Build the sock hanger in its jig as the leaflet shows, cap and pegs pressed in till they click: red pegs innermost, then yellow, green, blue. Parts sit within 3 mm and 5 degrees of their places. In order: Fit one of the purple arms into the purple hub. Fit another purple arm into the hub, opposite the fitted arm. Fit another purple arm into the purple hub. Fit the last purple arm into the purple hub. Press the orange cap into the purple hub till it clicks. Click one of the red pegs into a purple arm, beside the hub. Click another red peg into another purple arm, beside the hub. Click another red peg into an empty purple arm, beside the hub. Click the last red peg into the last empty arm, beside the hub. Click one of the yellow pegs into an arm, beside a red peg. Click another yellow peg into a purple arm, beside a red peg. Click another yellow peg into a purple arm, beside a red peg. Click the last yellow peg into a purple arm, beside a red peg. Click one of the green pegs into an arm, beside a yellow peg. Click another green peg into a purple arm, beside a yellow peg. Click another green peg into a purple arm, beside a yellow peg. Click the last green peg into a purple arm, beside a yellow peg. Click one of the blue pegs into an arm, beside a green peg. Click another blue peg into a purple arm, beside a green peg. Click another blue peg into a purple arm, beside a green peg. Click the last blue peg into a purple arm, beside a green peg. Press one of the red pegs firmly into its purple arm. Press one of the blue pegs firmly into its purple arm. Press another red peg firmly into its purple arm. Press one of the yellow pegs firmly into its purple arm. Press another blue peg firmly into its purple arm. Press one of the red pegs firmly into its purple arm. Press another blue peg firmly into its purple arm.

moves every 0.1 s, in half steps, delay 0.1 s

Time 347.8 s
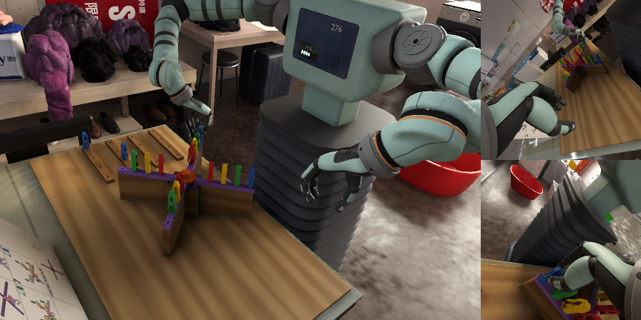C534 R484634490500600500600500503006t515525604i513550606m506537554e458560552 L545590364500600501585501447031t512482604i518439605m504438605e632548372

R500500503
hold
hold
R503498503
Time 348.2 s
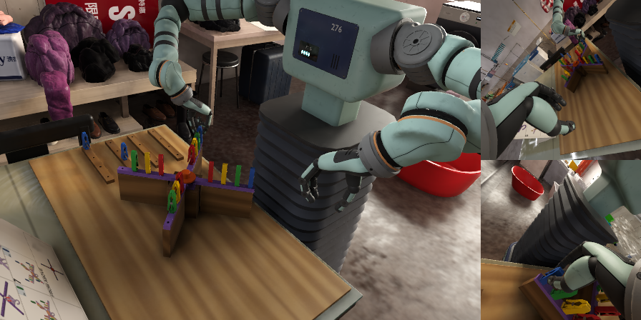C534 R484634490500600500600500504006t515525604i513550606m506537554e458560552 L545590364500600501585501447031t512482604i518439605m504438605e632548372

Rt497507498
R502498501500502500500
R503496503t499505499i501494498
Rt500502500i500498500
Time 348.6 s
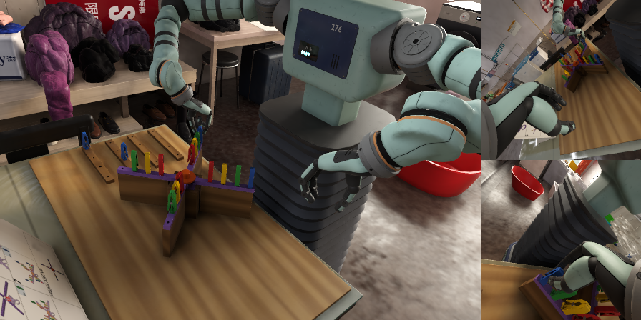C534 R484634490500600500600500503006t513525604i513550606m506537554e458560552 L545590364500600501585501447031t512482604i518439605m504438605e632548372

R502498501t501500500i500501500
Rt501499500i500501500
Rt501498500i500502500
Rt501497500i500502500
Rt500495500i500507500m500500501
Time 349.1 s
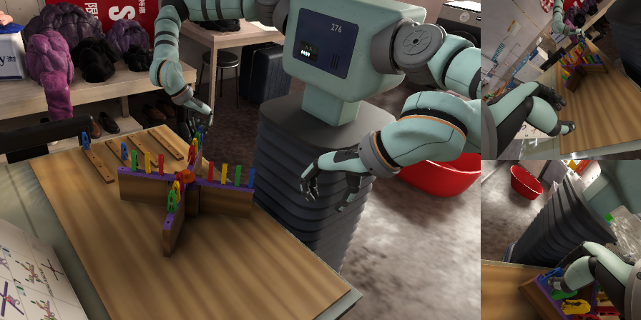C534 R484634490500600500600500503009t514523605i513552606m506538554e458560552 L545590364500600501585501447031t512482604i518439605m504438605e632548372

Rt499496500m500499504
Rt499499500m500500504
Rt499501500m500500505
Rt499501500m500500504
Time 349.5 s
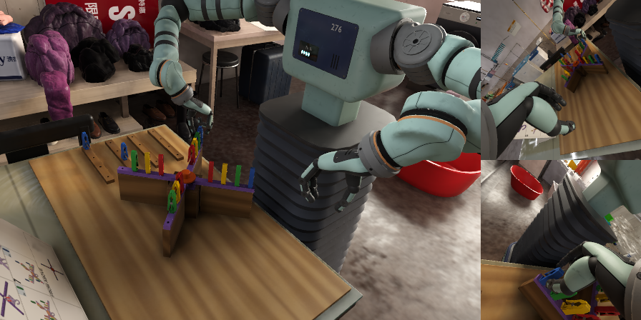C534 R484634490500600500600500503016t514519605i513559606m506537557e458560552 L545590364500600501585501447031t512482604i518439605m504438605e632548372

R502496501i500499500m499500503
R502492501m499500502
R500482503
R497468503500502500500m500500501
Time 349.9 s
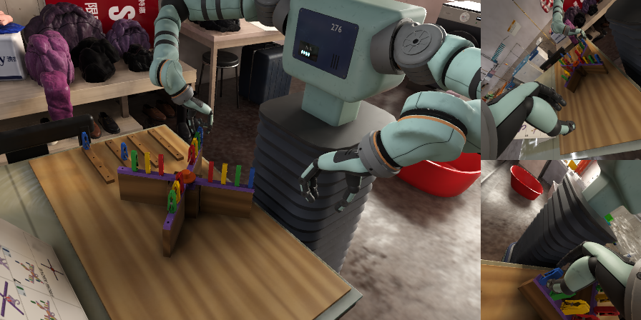C534 R484633490500600500600500503015t513520605i513559606m505537561e458560552 L545590364500600501585501447031t512482604i518439605m504438605e632548372

R486456504500512500500
R469452508500524500500
R450462512500540500500
R433476516500552500500
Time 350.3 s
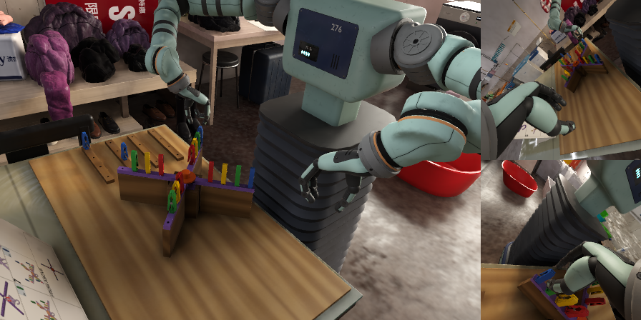C534 R481624490500600500600500494015t513520605i513558606m505537562e458555557 L545590364500600501585501447031t512482604i518439605m504438605e632548372

R427486517500556500500
R426492515500558500500
R426498515500558500500
R426502515499556502500e512488526
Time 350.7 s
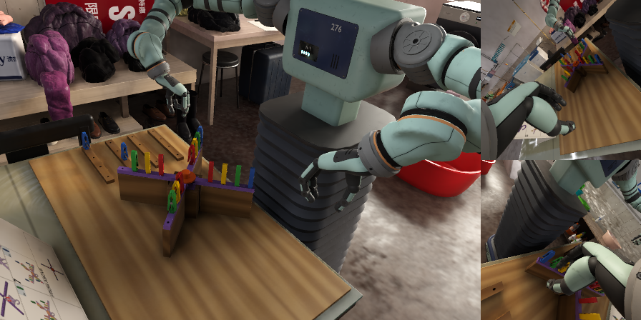C534 R465621493500600500588500453015t513520605i513558606m505537562e462551567 L545590364500600501585501447031t512482604i518439605m504438605e632548372

R426506515499556502500
R427506514500558500500
R429508515499556502500
R429512515500556503500
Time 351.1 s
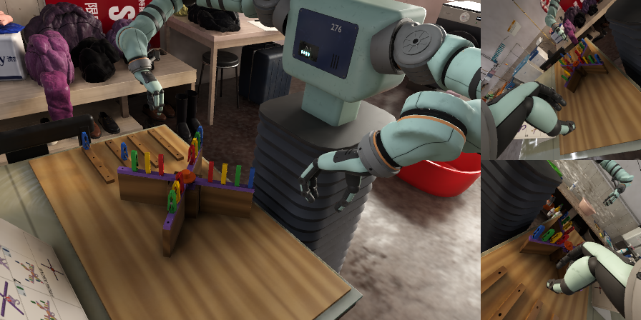C534 R448622496501600500559499419015t513520605i513558606m505537562e464550572 L545590364500600501585501447031t512482604i518439605m504438605e632548372

R427514514500556503500
R427514514499556502500
R429516515499558502500
R429520515502558501500
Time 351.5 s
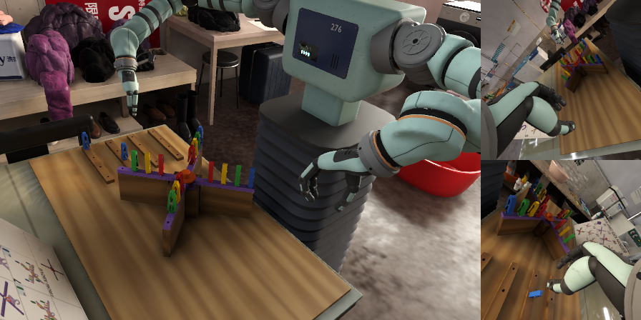C534 R431626499501600500520500402015t513520605i513558606m505537562e465552573 L545590364500600501585501447031t512482604i518439605m504438605e632548372

R429522512502556501500
R429522512500556503500
R427526514500558503500
R429530512500558503500
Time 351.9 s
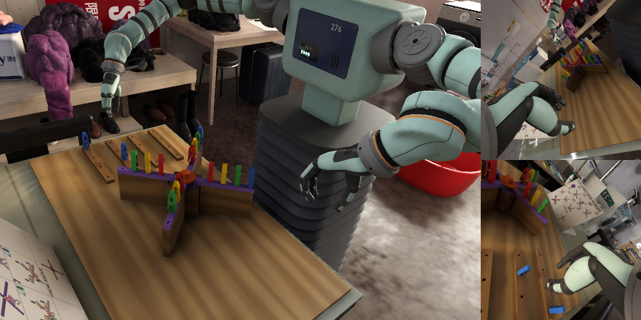C534 R414631503501600500475500403015t513520605i513558606m505537562e464554571 L545590364500600501585500447031t512482604i518439605m504438605e632548372

R429534512500556503500
R429540512500556503500
R436546510500550503500
R447550510500542503500
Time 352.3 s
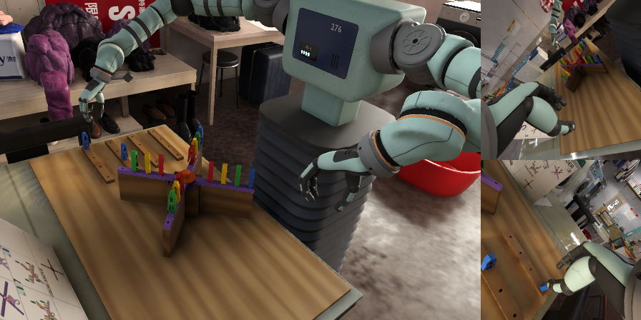C534 R398639506501600499436500423015t513520605i513558606m505537562e461558563 L545590364500600501585500447031t512482604i518439605m504438605e632548372

R466540505502528501500
R487528502503512503500
R497516500503504503500
R500506500
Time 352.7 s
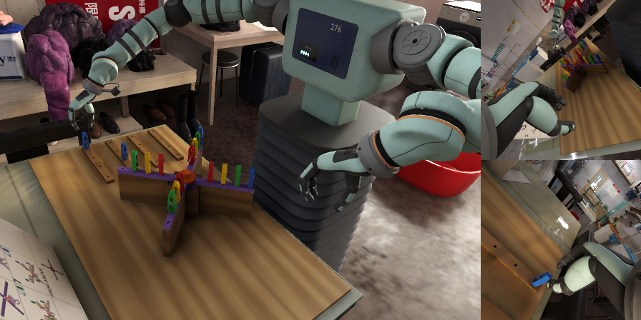C534 R389648507501600500421500439015t513520605i513558606m505537562e459565555 L544590364500600501585500447031t512482604i518439605m504438605e632548372

R502502501
R503500500499500502500
R503498500
R502498501500500500500
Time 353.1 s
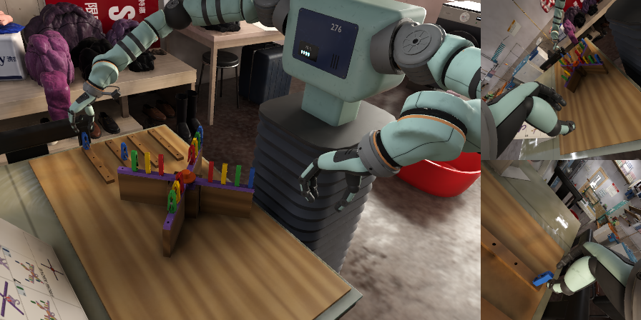C534 R389650507500600500420500440015t513520605i513558606m505537562e459566554 L545590364500600501585500447031t512482604i518439605m504438605e632548372

hold
hold
R503496500
hold
R503500500
